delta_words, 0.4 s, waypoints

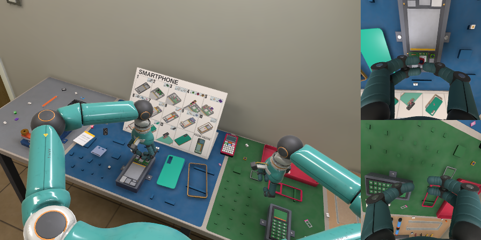R 372 773 576, -1 99 13, 1 -13 99, 23, tips 0 -21 130, 12 19 130, -12 19 130. L -77 823 722, 0 100 -3, -92 1 38, 3, tips 0 12 129, 12 -10 131, -12 -6 130. Base. Camera 881, 6 65 76, 100 -9 0

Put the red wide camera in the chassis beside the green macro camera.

R up 2 tipaway 0t500500500i500500500m500500501 L left 22 down 19 away 21 ccw 11 close 2t500498499i500504498m500498501 B500499500
